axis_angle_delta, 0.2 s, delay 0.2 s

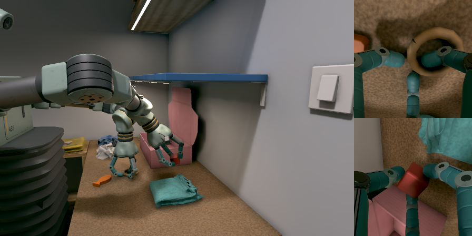R 641 -62 92, 56 8 -83, -79 34 -51, 30, tips 0 -21 145, 22 11 146, -21 11 146. L 461 15 3, 0 0 -100, 50 86 0, 26, tips 0 21 132, 18 -11 133, -18 -10 133. Base. Camera 463 -840 385, 23 96 -17, 97 -23 1

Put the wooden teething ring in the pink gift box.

right position: 0.0 0.0 0.0; gripper: 1.6; thumb: 0.0 0.2 -0.1; index: -1.3 -0.2 -0.5; middle: 1.3 -0.2 -0.5
left position: 0.0 0.0 -0.5; gripper: 2.6; thumb: 0.0 0.0 0.0; index: 0.0 0.0 0.0; middle: 0.0 -0.1 0.0
base: 0.0 0.0 0.0
